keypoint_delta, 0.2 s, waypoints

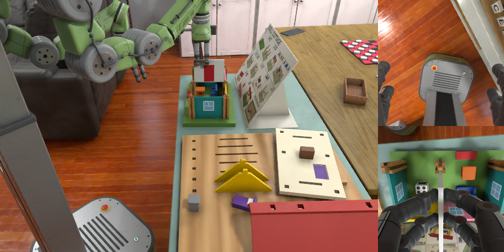R 30 474 1112, 0 100 1, 5 -1 100, 0, tips 18 -8 146, 18 8 146, -18 7 147, -18 -9 146. L -280 552 1195, 0 100 0, 82 0 -58, 126, tips 18 74 147, 18 -74 147, -18 -74 147, -18 74 147. Base. Camera 679, -2 57 82, 100 4 0

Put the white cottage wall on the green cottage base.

R500509500500501500500500500t500517491i500476487m500475485r500523487 L500500500499501499500500501 B500500500
